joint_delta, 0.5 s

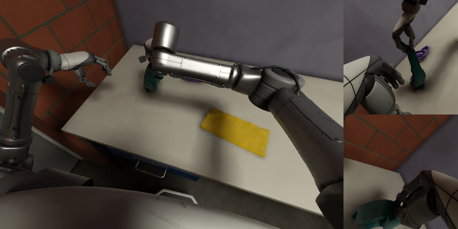R joints 75 13 -68 92 31 -70 53, 660 211 1034, 23 2 -97, 74 64 19, 0, tips 18 48 131, 26 65 136, 6 63 135, -12 57 132. L joints 4 46 22 135 69 -84 -1, 508 393 1042, 23 -14 -96, -82 50 -27, 58, tips 13 -14 134, 25 -88 135, 7 -88 136, -12 -89 131. Torso joints 749. Base. Head 12 55. Camera 126 18 1437, 56 12 -82, 21 -98 0

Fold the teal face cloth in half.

R568578534578591511380500t502523488i496478491m500489495r500501500 L505486507484545522444505t500503500i500497500m500497500r500498500 T499 B500500500 E500500
